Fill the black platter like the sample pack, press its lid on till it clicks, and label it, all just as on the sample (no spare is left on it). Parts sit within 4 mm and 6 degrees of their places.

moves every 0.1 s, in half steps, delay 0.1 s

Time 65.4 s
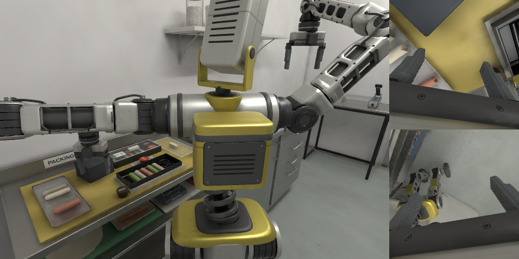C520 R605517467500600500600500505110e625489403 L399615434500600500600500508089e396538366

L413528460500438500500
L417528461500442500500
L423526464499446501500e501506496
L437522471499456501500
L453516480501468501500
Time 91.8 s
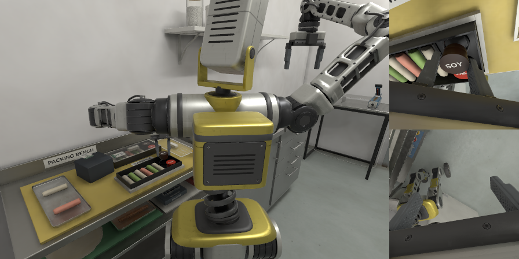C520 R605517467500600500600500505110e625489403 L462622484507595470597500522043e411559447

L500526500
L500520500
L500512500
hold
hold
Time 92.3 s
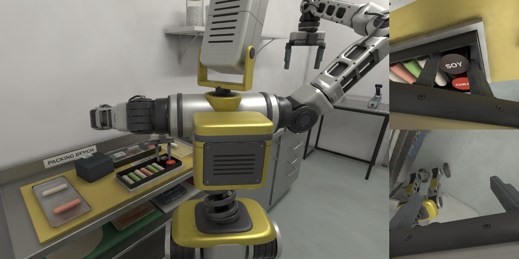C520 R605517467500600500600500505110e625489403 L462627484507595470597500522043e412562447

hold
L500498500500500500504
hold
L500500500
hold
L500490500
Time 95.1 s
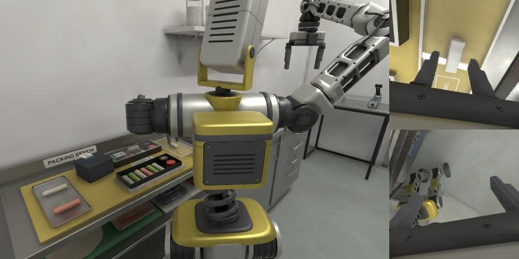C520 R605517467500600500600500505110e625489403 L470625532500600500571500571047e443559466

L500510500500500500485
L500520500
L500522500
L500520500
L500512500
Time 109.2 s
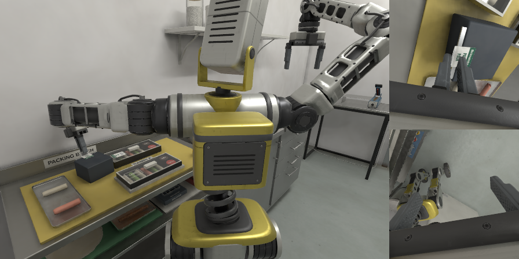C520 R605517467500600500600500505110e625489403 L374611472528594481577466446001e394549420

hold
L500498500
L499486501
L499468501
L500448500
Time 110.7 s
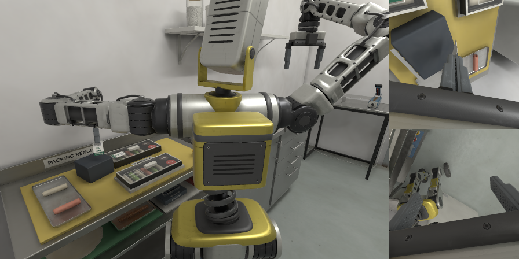C520 R605517467500600500600500505110e625489403 L397595462515588454529452417000e392545415

L561520476487550497500e505502518
L561522476487550499500e506502524
L560524478487548499500e509502529
L558524479489548501500
L558526479487548502500e515506540
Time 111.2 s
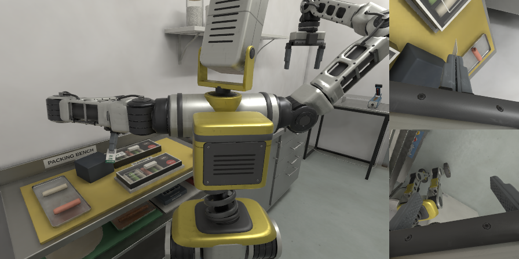C520 R605517467500600500600500505110e625489403 L414601456491581442489442420000e394545421

L560528481488548505500e520494553
L558526482489548506500e529486561
Re503498500 L554524484490544505500e535484563
Re501504501 L547524486492540503500e539482561
L536518489495530503500e536482550
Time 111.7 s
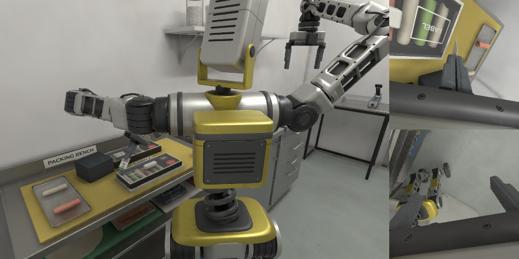C520 R605517467500600500600500505110e625489403 L430608450461574445458432440000e401543436

L525512493497520503500
L514508496499510501500
hold
hold
hold
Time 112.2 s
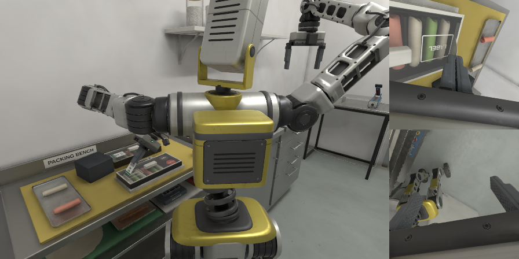C520 R605517467500600500600500505110e626489403 L436612448450571450450429450000e407541444

L499506501499500499500
L500512503
L504518504
L507520507
L509520508
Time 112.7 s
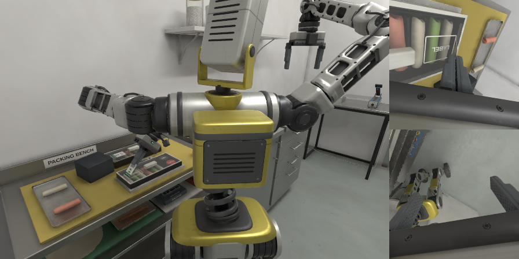C520 R605517467500600500600500505110e626489403 L436614449450571450450429450000e408543445

L509520508
L506518505
L503516505
L502512504
L501508501
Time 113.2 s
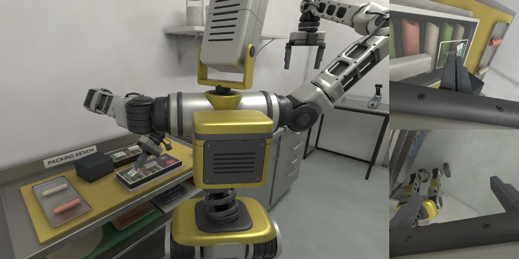C520 R605517467500600500600500505110e626489403 L438619451450571450450429450000e410545448

hold
hold
hold
L500500500500500500512
hold
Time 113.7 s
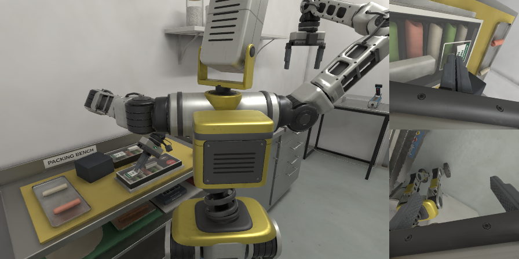C520 R605517467500600500600500505110e626489403 L438620451450571450450429450000e411546448

hold
hold
L501500501
L504500504
L507500507
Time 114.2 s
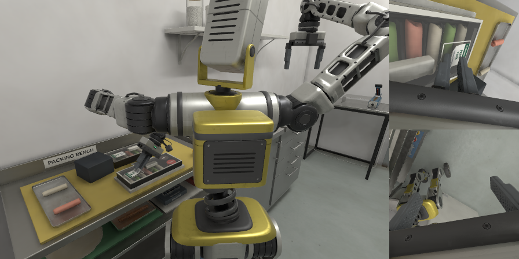C520 R605517467500600500600500505110e626489403 L438620451450571450450429450012e411546448

L509500508
L509498508
L506496508
L505494507
L506488505
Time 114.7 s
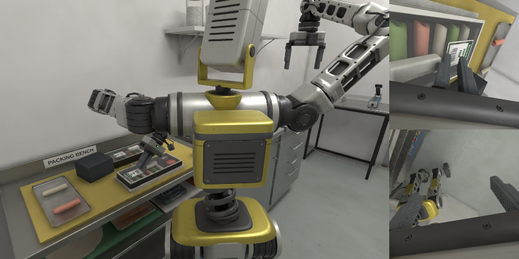C520 R605517467500600500600500505110e626489403 L441620453450571450450429450012e413546450

L504488504
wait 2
L500500500
hold
L499500499504500496488
L496502496513500488500
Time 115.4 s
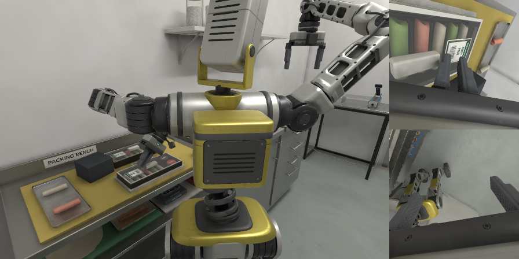C520 R605517467500600500600500505110e626489403 L441618454450571450450429450012e413545450

L492502491523500477500
L489500488532500467500
L486500485539500462500
L486500485543500458500
L488498487543500458500
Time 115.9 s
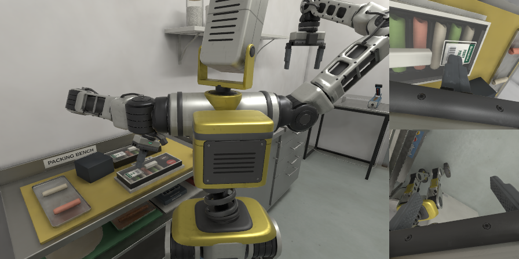C520 R605517467500600500600500505110e626489403 L439618451470590470436457436000e399543432

L488498487539500462500
L489508488529500473500
L492524491515500486500
L496530496504500496500
L499522499
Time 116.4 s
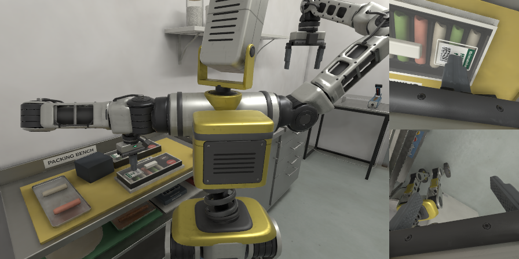C520 R605517467500600500600500505110e626489403 L436620448499600500429499430000e389545398

L499514499
L499514499
L500512500
hold
hold
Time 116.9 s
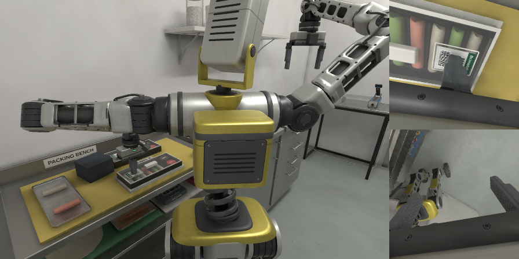C520 R605517467500600500600500505110e626489403 L436623448499600500429499430000e389545399

hold
L499510499
L499502499
L500498500
L500494500
L500492500
hold
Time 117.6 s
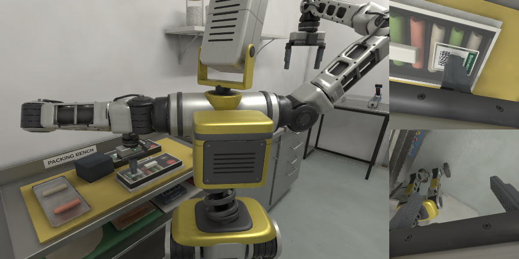C520 R605517467500600500600500505110e626489403 L436623448499600500429499430000e389545398

hold
hold
L500500500500500500530
hold
hold
hold
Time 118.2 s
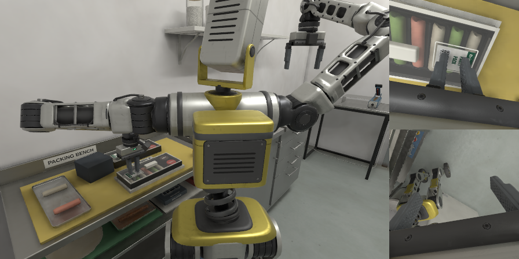C520 R605517467500600500600500505110e626489403 L436622448499600500429499429030e389545398

L500502500
L500508500
L500512500
L500514500
L500514500
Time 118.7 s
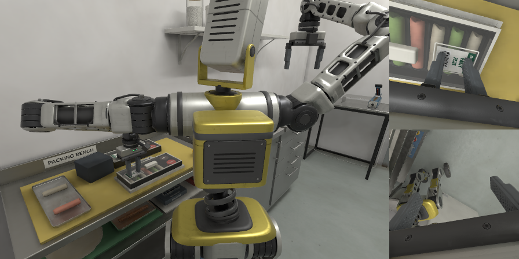C520 R605517467500600500600500505110e626489403 L436623448499600500429499430029e389545399

L499514499
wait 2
L499510499
L499504499
L499498499
L500492500
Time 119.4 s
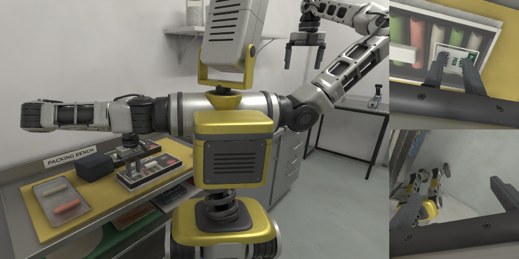C520 R605518467500600500600500505110e626489403 L436623448499600500429500430030e389545398

L500490500500500500500
hold
hold
hold
L494478495500500500540e500506479
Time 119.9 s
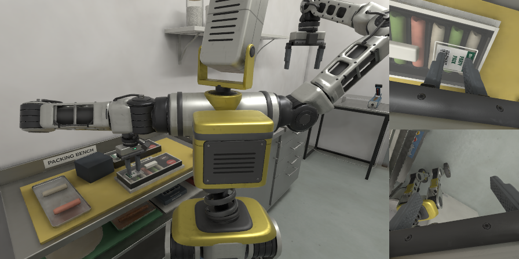C520 R605517467500600500600500505110e626489403 L436622448499600500429499430030e389545398

L485452487e503508452
L468436469e508514419
L452432452
L440440439
L434448436
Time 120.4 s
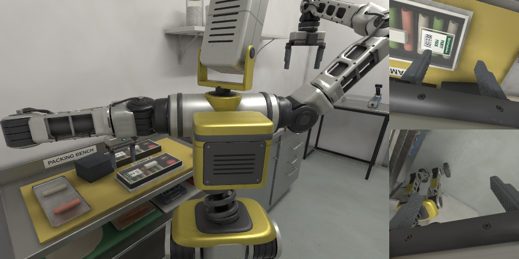C520 R605517467500600500600500505110e625489403 L427607440500600500429500430070e391548380

L443462447
L458474460e530522441
L476488476e518514471
hold
hold
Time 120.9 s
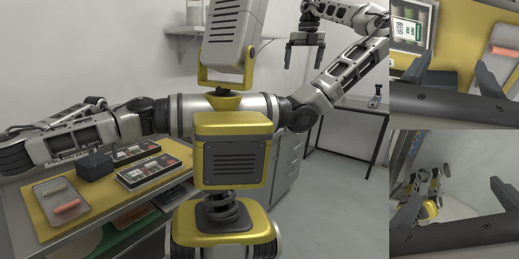C520 R605517467500600500600500505110e625489403 L416599429500600500429500430070e400554359

L499500501
hold
hold
hold
hold
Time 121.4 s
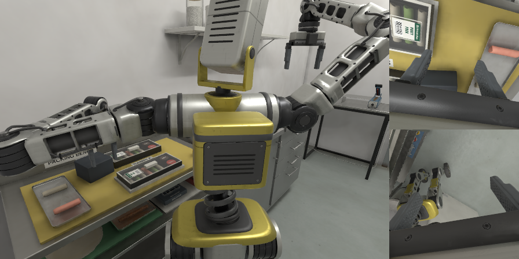C520 R605517467500600500600500505110e625489403 L416599429499600500429499430070e400554360

hold
hold
hold
hold
hold
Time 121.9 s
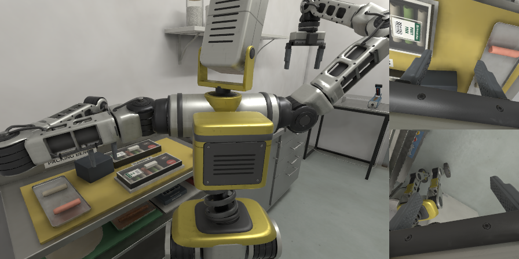C520 R605517467500600500600500505110e625489403 L416599429499600500429499430070e400554360

done
